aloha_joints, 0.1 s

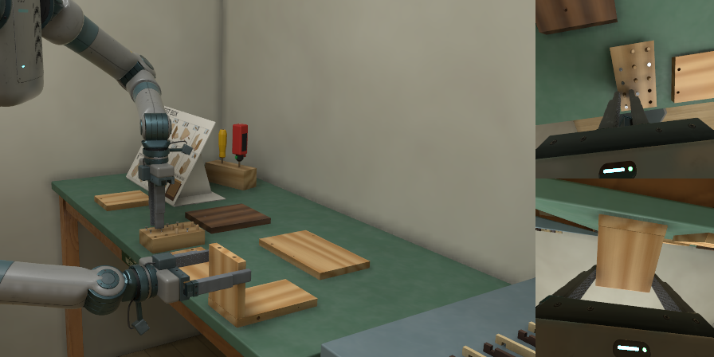R joints -14 18 -12 97 139 -19 54, 541 -168 110, 87 49 -1, -49 87 0, 119. L joints 45 55 -92 126 45 -75 106, 355 266 55, 0 0 -100, 48 -88 0, 20. Torso joints 879. Base. Camera 525 -1381 599, 7 97 -25, 100 -7 3
[0.790, 0.966, -1.614, 2.203, 0.784, -1.311, 1.857, 0.16, -0.252, 0.322, -0.218, 1.692, 2.428, -0.328, 0.938, 0.93, 0.879, 0.000, 0.000, 0.000]

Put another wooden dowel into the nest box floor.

[0.790, 0.968, -1.614, 2.202, 0.786, -1.309, 1.854, 0.00, -0.252, 0.324, -0.220, 1.694, 2.427, -0.325, 0.938, 0.85, 0.879, 0.000, 0.000, 0.000]
